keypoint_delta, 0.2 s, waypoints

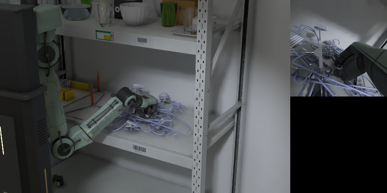R -1 846 2044, 8 91 41, 67 -35 65, 3, tips 19 43 148, 31 65 150, 8 66 149, -14 49 70. Base. Camera 901, 0 35 94, 100 1 0

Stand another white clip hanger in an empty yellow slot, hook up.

R500500500503498503497501497t503524491i497487495m499490495r500501498 B500500500
